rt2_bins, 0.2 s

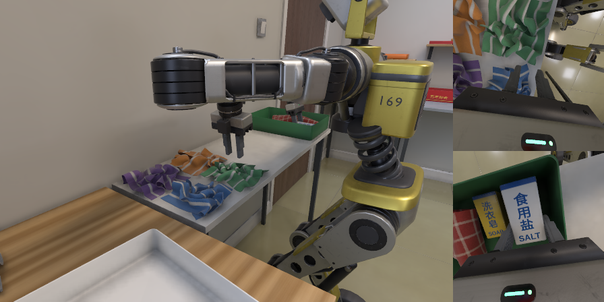R 364 -460 45, -30 -1 -95, -3 100 0, 55. L 292 184 122, 0 -17 -98, -100 1 0, 31. Base. Camera -150 805 413, 57 -75 -35, -79 -61 1

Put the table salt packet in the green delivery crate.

0 128 128 121 128 128 128 151 128 128 128 128 128 128 182 128 128 128
